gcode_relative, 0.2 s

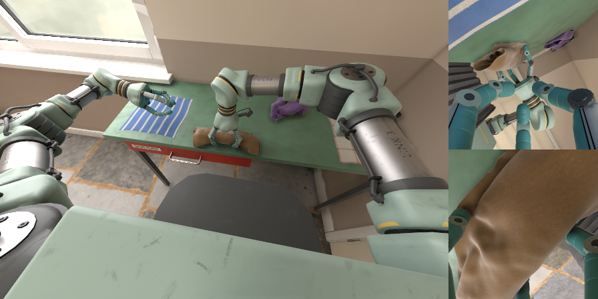R 467 72 757, -5 0 -100, -100 -1 5, 92, tips 0 -78 146, 36 21 146, -36 21 147. L 525 308 850, 1 -94 -34, 100 1 0, 26, tips 0 21 147, 18 -10 146, -18 -10 146. Base. Head 10 56. Camera 95 15 1247, 55 9 -83, 17 -99 0

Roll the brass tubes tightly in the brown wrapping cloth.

T1 G91 G1 X0.0 Y0.0 Z0.0 A0.0 B0.0 C0.0 S108.0
T1 M100 (index) 15.1 8.8 -0.1
T1 M100 (middle) -16.1 9.2 0.2
